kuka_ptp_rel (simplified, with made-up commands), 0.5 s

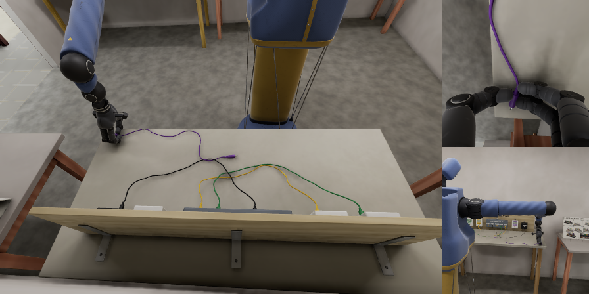R joints 101 77 -121 91 -70 -7 98, 638 -765 851, 3 -15 -99, 99 11 1, 4, tips 0 -15 157, 15 13 156, -15 11 159. Torso joints 739. Camera 1126 -165 1570, -55 -13 -83, -14 99 -6

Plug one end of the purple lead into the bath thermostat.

PTP_REL {A1 2.17, A2 1.05, A3 1.53, A4 1.17, A5 -3.48, A6 0.01, A7 -3.41}
GRIP(0.0)
SET_thumb({thumb_x 0.0, thumb_y 0.6, thumb_z 0.7})
SET_index({index_x 0.0, index_y -0.9, index_z 0.4})
SET_middle({middle_x 0.0, middle_y -0.8, middle_z 0.2})
